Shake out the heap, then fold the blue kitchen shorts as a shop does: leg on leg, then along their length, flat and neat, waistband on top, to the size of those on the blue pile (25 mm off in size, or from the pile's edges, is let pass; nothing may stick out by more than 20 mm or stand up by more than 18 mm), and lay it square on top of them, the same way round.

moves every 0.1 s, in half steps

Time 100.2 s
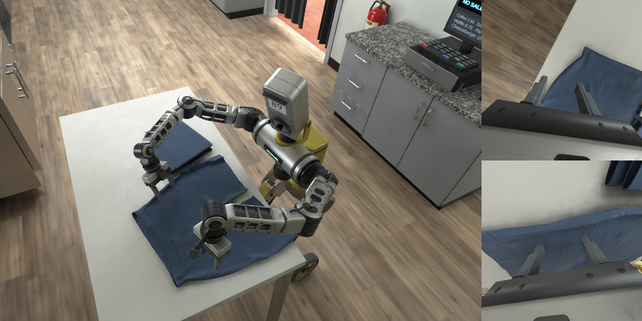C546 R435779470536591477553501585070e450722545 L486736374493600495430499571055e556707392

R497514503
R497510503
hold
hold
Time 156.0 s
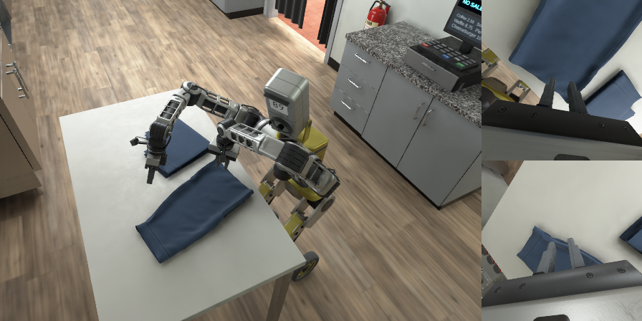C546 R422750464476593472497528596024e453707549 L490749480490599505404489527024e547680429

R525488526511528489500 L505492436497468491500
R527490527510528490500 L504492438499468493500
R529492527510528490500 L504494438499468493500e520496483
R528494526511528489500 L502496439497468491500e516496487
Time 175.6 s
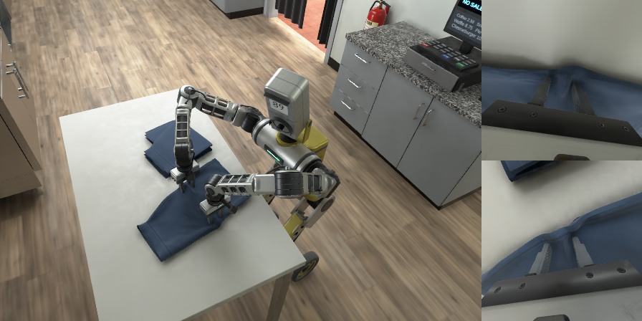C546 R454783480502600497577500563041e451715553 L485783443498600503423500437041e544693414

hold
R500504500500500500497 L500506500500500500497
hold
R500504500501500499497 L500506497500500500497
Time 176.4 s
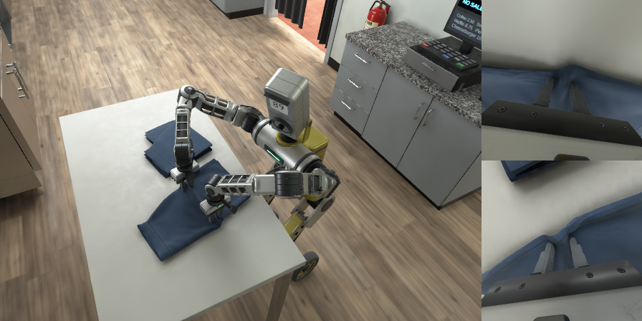C546 R454783480502600497577500563030e451715553 L485783443498600503423501436031e544693414

hold
R500504500501500499497 L501506499499500499497
hold
R499504501500500500497 L500506500500502500497
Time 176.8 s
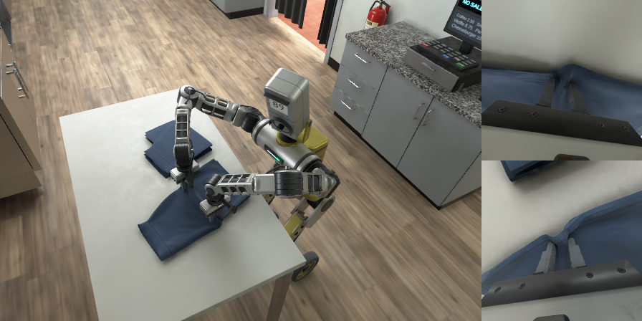C546 R454783480502600497577500563025e451715553 L485782443498600503423500436027e543693414

hold
R499504501500500500497 L501506499500500500497
hold
R500504500501500499497 L501506499500500500497
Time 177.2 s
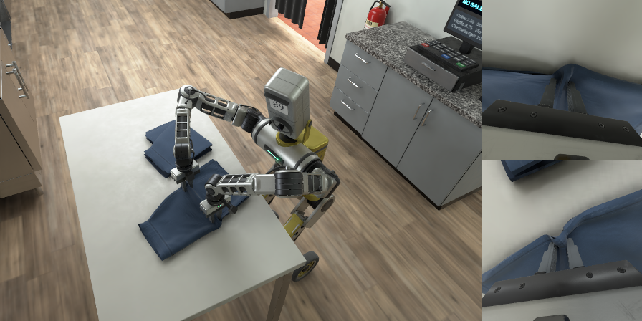C546 R453783480502600497577500563020e451715553 L485782443497600503423500437022e544692414

hold
R499504501500500500497
hold
R499504501500500500497
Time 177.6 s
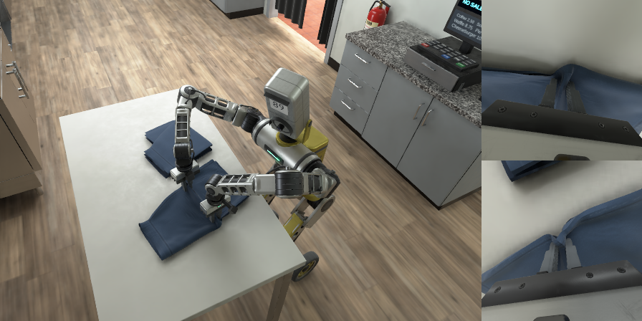C546 R454782480502600497577500563016e451715553 L485782443497600503423500437020e544692414

hold
hold
hold
R499504501501500499493 L501506499500500497490
R499504501501500499493 L501506499500500497490
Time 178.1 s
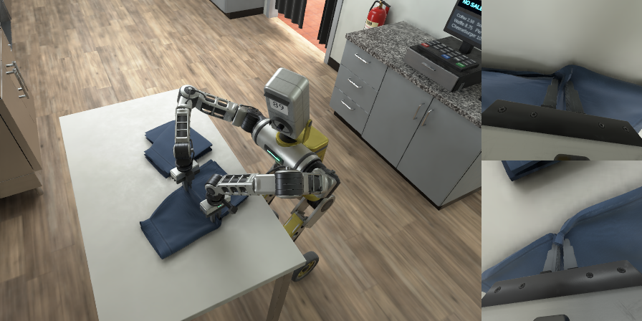C546 R454782480503600497577500564008e451715553 L485782442497600503423500437012e544692414

L503510500499500499494
R500504503501502501500 L503508500500500500494
hold
hold
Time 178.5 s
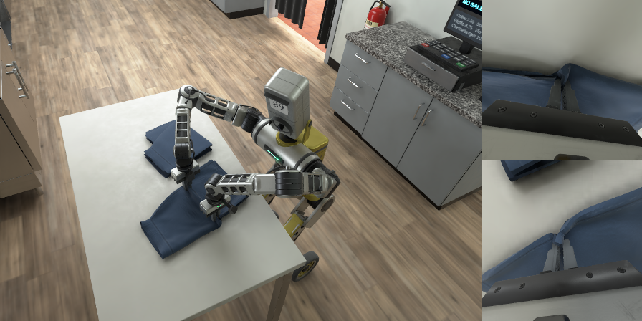C546 R454782480502600497577500563008e451715553 L485782443497600503423500437006e544692414

hold
L501510499500500497490
hold
R499506501
hold
R499504501
R499500501 L501504499
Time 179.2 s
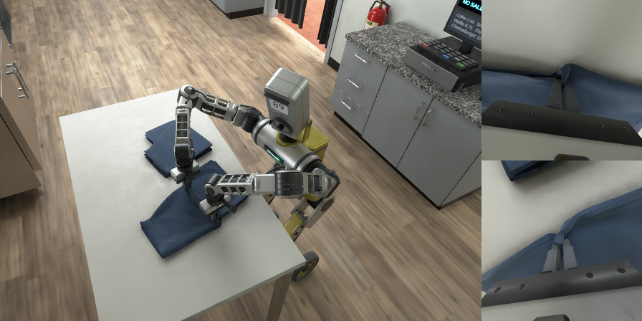C546 R454782480502600497577500563008e451715553 L485782443498600503423500437005e544693414

R499496501 L501500499
R499486501 L501490499
R499478501e506486503 L501480499
R499474501500500500500e506484503 L501474499e511486506
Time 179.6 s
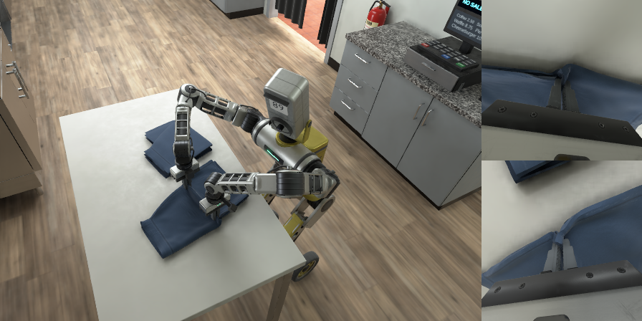C546 R454779480502600497577500563007e451713553 L485779443498600503423501437005e545692414

R499470501 L501470499
R499468501 L501468499
R499470501 L501470499
R499470501 L501470499
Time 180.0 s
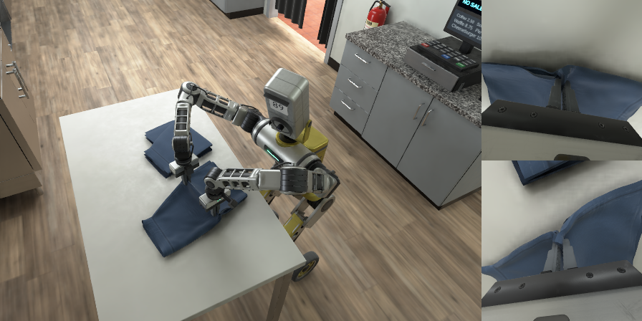C546 R454773480503600497577500563007e452711554 L485773442498600503423500437005e547689414

R499468501 L501468499
R499470501 L501472499
R499476501 L501476499
R499482501 L500482497
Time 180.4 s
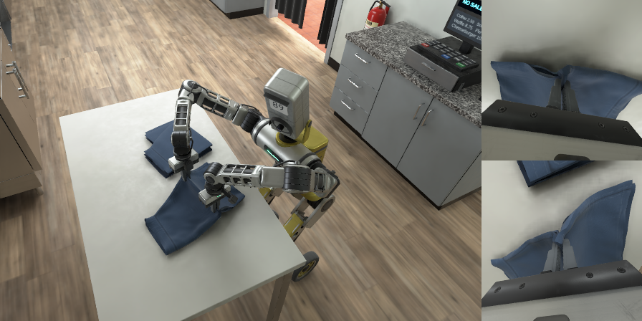C546 R453766481503600497577500563007e453709554 L485767442498600503423500437005e549687415

R499486501 L500486497
hold
hold
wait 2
R499496501 L503496497499500501500
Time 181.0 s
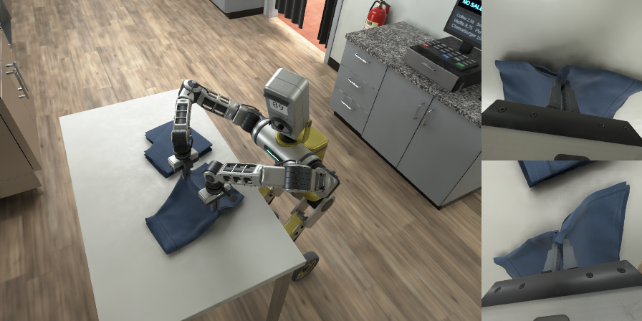C546 R453765481503600497577500563007e453708554 L485765442498600503423500437005e550687415

R499488501500500503500 L501490499
R499480501499500504500 L501482499499500501500
R499474501497500503500 L501474499496500501500
R499468501496500504500 L501466499496500504500
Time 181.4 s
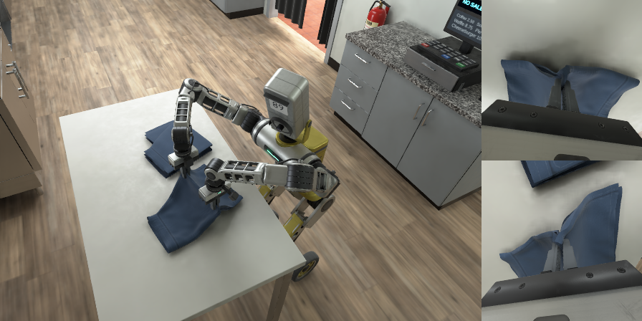C546 R453761480501600495577502563007e454707555 L485761442496600502423498437005e551685415

R497462500497500506500e510480507 L501460499494500506500
R497456500497500506500 L500458497494500506500
R497454500496500507500 L500456497496500504500e518480513
R497454500496500507500 L500454497496500504500
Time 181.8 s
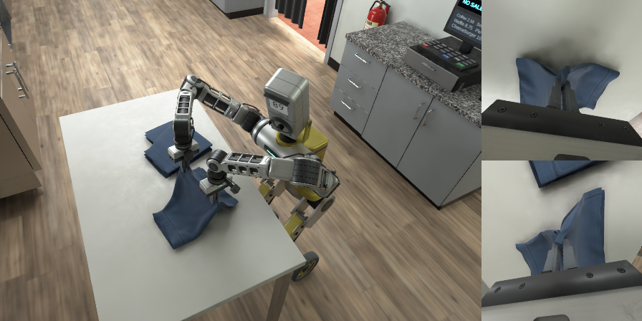C546 R453752480497600492577507563007e456704557 L485753442492600499423493437005e555681417

R497454500494500506500 L500454497494500506500
R497454500494500506500 L500454497494500506500
R496454501496500507500 L499454496494500506500
R497454500496500507500 L499454496493500507500
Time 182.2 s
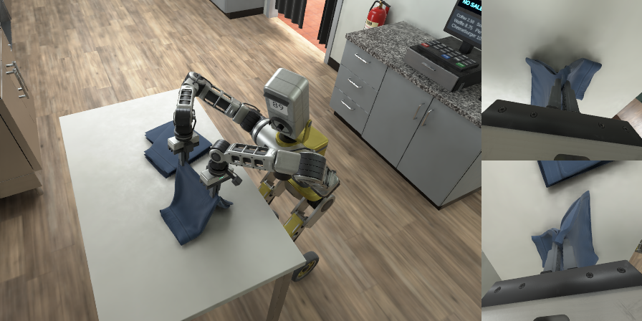C546 R453744480494599488577512563007e458701558 L485744442488599496423488437005e559678419

R497454500496500507500 L499454496494500508500
R497454500494500508500 L500454497496500507500
R497454500494500508500e513482504 L499454496494500506500
R496454501496500507500e514480503 L499454496493500507500
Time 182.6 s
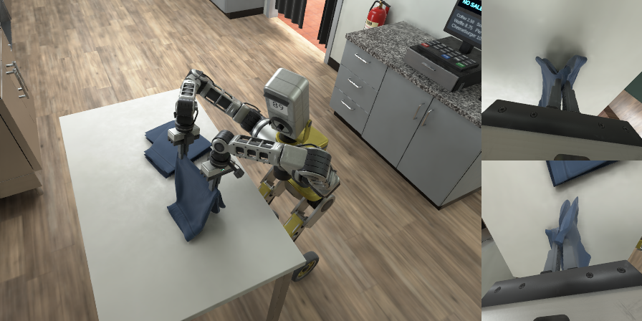C546 R452733480488598483576520562007e460698558 L484733441482598492424481438005e562676421

R496456501496500507500 L500458497493500507500
R496462499494502506500 L499462496494498506500e513488516
R497470500496502504500 L499470496496498504500e508490514
R497478503499500504500 L500478497
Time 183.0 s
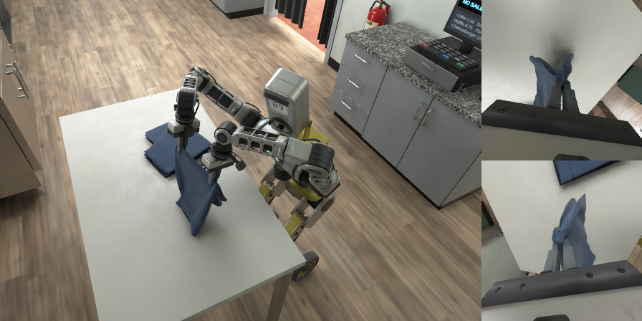C546 R452725479485597480575525561007e462695559 L484725441478597489425476438005e564674423

R499486501 L501484496497500503500
R497492500
hold
hold
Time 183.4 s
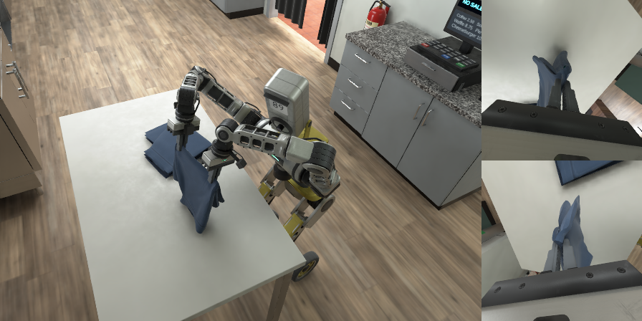C546 R452723479484597480575525561007e462694558 L484723441476596489425474439005e565673424

hold
R499498501 L501498499
R499490501e501488501 L501490499e500488503
R499474501e501474501 L501474499e500472503
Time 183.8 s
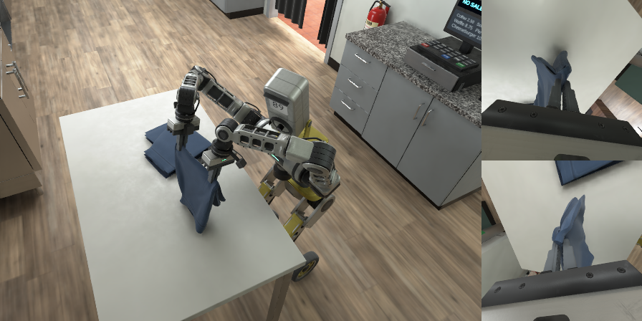C546 R452722479484597480575525561007e462693558 L484722441477597489425475439005e565673424

R499458501e501462501 L503458497e499462501
R499448501e503456500 L501448496e500458503
R499450501e503456500 L500450497e500458503
R499456501e501460501 L501456499e499460501
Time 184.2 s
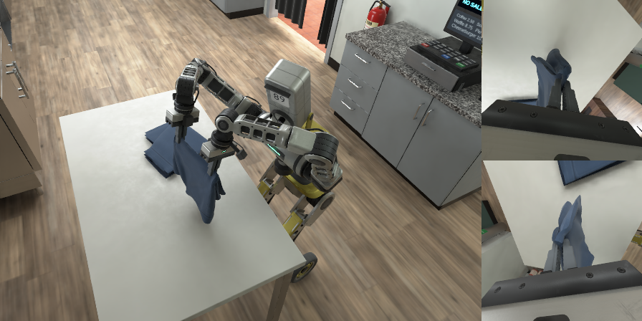C546 R452712479484597479575525561007e463684558 L484712441477597489425475439005e565664424

R497462503e500462503 L501462499e500460500
R499464501e500462503 L500464497e500460500
R499474501e497466506 L500472497e500460497
R499488501
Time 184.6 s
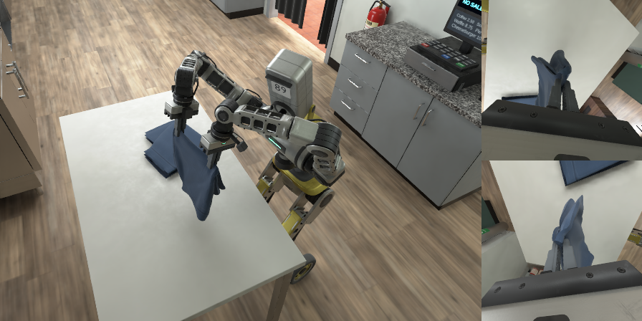C546 R452704479484597480575525561007e462676558 L484704441477597489425475439005e565655424

hold
L503502497499500499500
L503498497
hold
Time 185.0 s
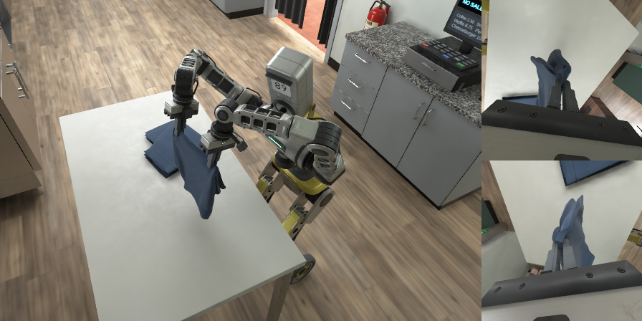C546 R452704479484597480575525561007e462675558 L484704441477597489425475439005e565655424

hold
hold
hold
hold
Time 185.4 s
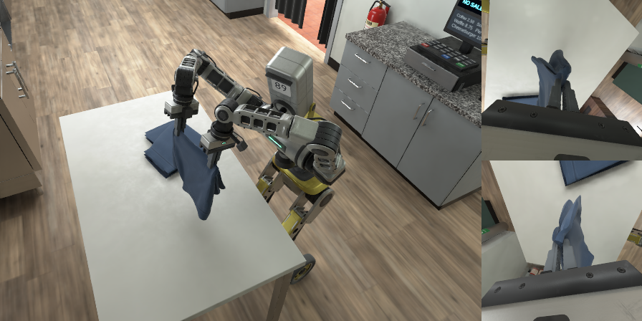C546 R452704479484597480575525561007e462675558 L484704441477597489425475439005e565655424

hold
hold
hold
hold
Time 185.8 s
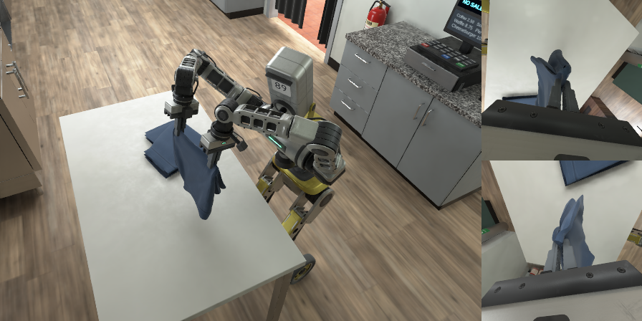C546 R452704479484597480575525561007e462675558 L484704441477597488425475439005e565655424

hold
hold
hold
hold
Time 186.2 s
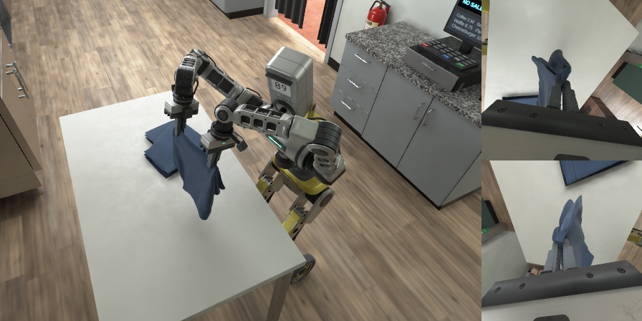C546 R452704479484597480575525561007e462675558 L484704441477597488425475439005e565655424

hold
hold
hold
hold
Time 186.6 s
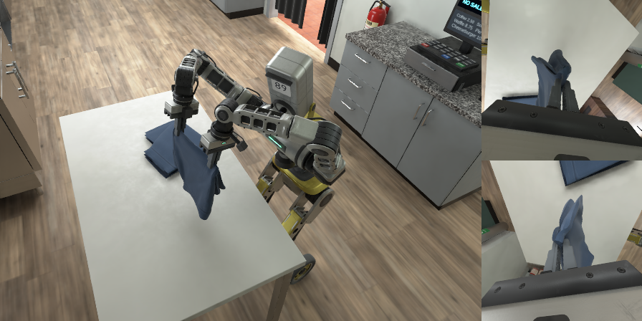C546 R452704479484597480575525561007e462675558 L484704441477597488425475439005e565655424

hold
hold
hold
hold
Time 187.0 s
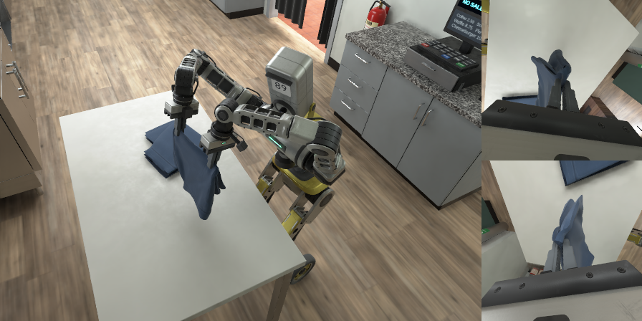C546 R452704479484597480575525561007e462675558 L484704441477597488425475439005e565655424

hold
hold
hold
hold
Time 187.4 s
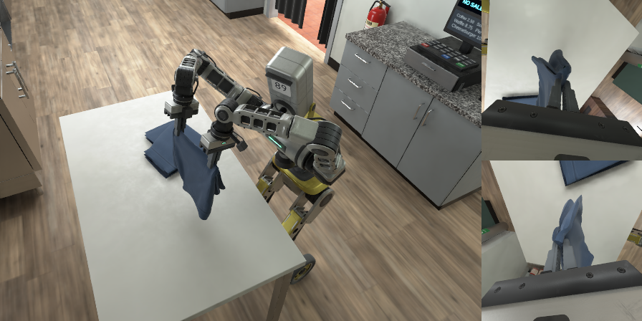C546 R452704479484597480575525561007e462675558 L484704441477597488425475439005e565655424

hold
hold
R496500501497500503500 L499500496497500503500
R493502499497500506500 L497500494496500504500
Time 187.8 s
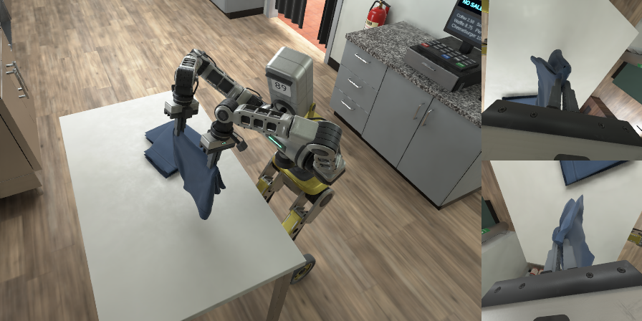C546 R452704479484596479575526561007e462676559 L484704441476596488425474439005e565655424

R490502496496500507500 L494502491494498506500
R489504494493502510500 L490504487491498508500e503502494
R486504491490502513500 L489504486489500511500e502506487
R482504490490500515500 L485504484487500513500
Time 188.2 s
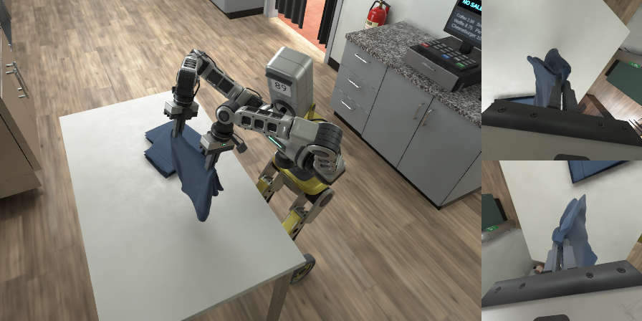C546 R450705477477594474573534559007e462677560 L482705439470594483427466440005e565655422

R480506488490500515500 L483506483486500514500
R479508487488500517500 L483506483486500517500
R479506487488502517500 L485506481486498517500e507500496
R480506488487502515500 L485506481486498517500e500504489
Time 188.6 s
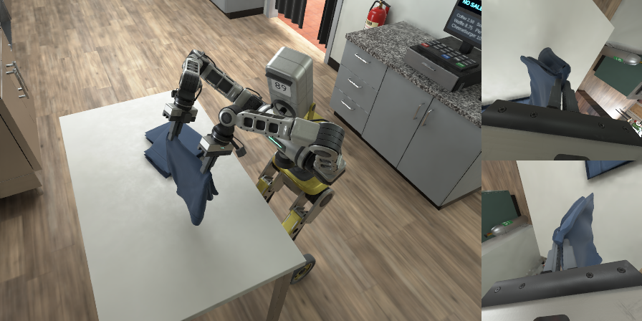C546 R446706474467588466568547556007e461678562 L478707436460588475432453444005e566655422

R480506488487500515500 L485506481484500515500e501502493
R480506488487500518500 L483504483486500514500
R480506488487502518500 L483504483487500515500e501502499
R479504487488502517500 L485504481486498517500e500506492
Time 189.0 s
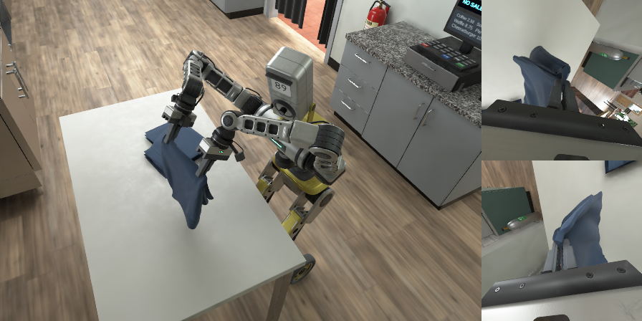C546 R442708471457580458562560550007e461681565 L474708433450580467438440449005e566655421

R479504487488500517500 L485504481486498517500e499502496
R479504490487500515500 L485504481484500515500e500498503
R480504491487502515500 L486504483486500514500e496502499
R482504490488502517500 L487504484486498514500e493508490
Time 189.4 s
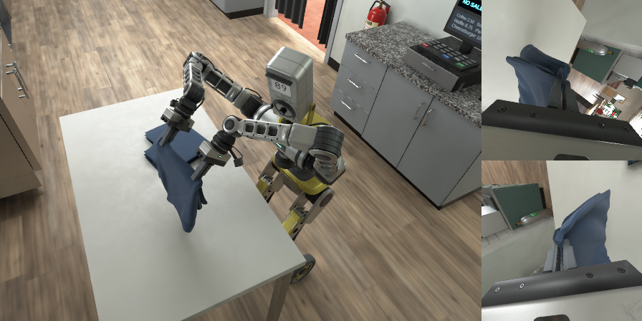C546 R438709468449570451555571544007e460683566 L470709430442570460445429456005e566656420

R483504491490502515500 L490504484489498514500
R484504496491502511500 L490502487490498510500
R489502497494502508500 L493500490493498507500
R492500500497500506500 L497500491494498506500
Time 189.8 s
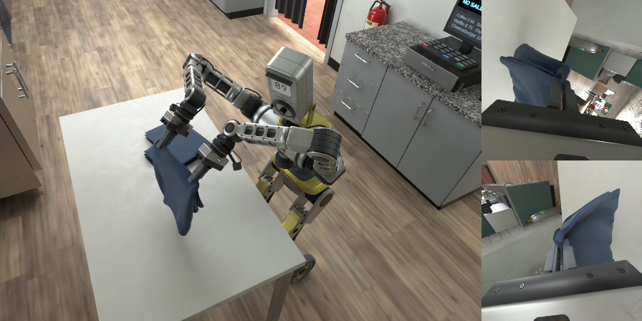C546 R436710466443562446548578540007e459684567 L468710428437563455451422460005e564657420

hold
R497500503499502501500 L501500496
R497500503
hold
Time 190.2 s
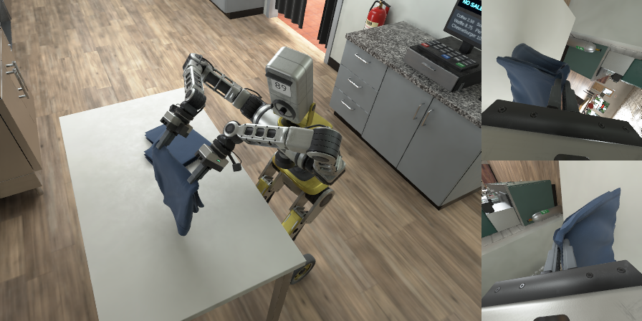C546 R435710466443561446548579539007e459685567 L467710428436562455452421461005e564657420

hold
R497494503e504490501 L501494496
R497480503e504478501 L501482496e501482501
R497464503e500466500 L503464494e501466501
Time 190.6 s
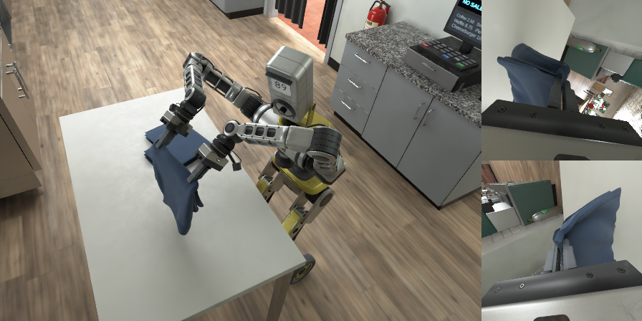C546 R435708466443561446548579539007e459683567 L467708427436562455452421461005e564655420

R497452503e500458500 L503452494e503456500
R496448504e500456500 L501448496e503456500
R496452504e501456501 L503452497e501458501
R497462503e501460501 L503462497e500458500
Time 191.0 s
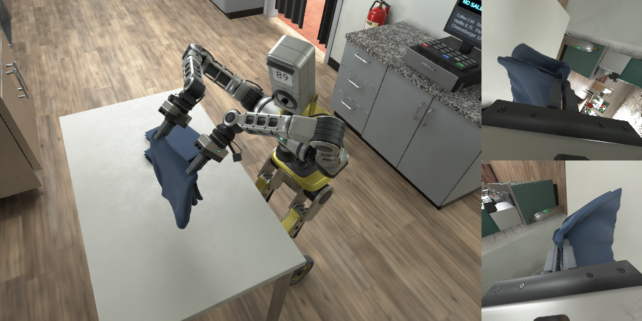C546 R435698466443561446548579539007e460673567 L467698427436562455452421461005e565646420

R497476503e499470501 L503478494e499466501
Le499484501
hold
L501500496
